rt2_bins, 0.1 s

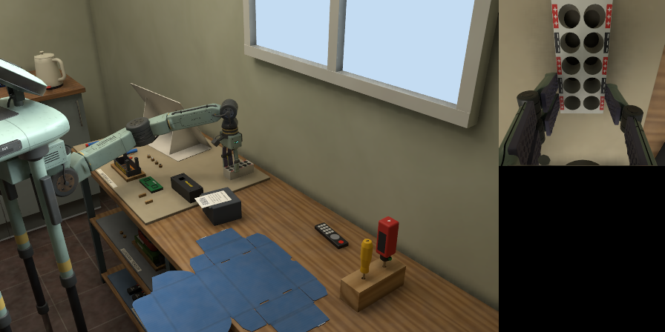R 808 -324 62, 0 0 -100, -29 -96 0, 52. Base. Camera -561 -1519 980, 69 56 -45, 62 -79 -3

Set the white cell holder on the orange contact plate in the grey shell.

0 127 129 138 128 128 128 165 128 128 128
